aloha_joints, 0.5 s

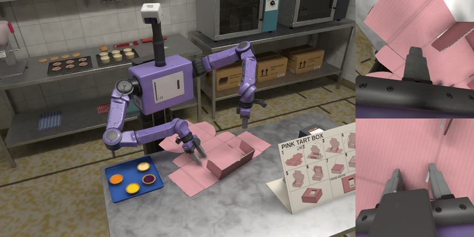R joints 54 39 102 120 -123 -82 75, 477 -28 861, 51 28 -81, 49 -87 0, 50. L joints 125 47 50 103 -44 -87 -67, 507 236 978, 0 0 -100, 67 -74 0, 0. Torso joints 751. Base. Camera 1418 -666 1838, -74 41 -54, 52 85 -7
[2.173, 0.819, 0.879, 1.793, -0.776, -1.523, -1.178, 0.00, 0.943, 0.687, 1.774, 2.088, -2.152, -1.433, 1.316, 0.53, 0.751, 0.000, 0.000, 0.000]

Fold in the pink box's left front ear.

[2.124, 0.696, 0.920, 1.711, -0.744, -1.506, -1.219, 0.00, 0.926, 0.788, 1.776, 2.147, -2.167, -1.429, 1.368, 0.53, 0.751, 0.001, 0.000, 0.051]
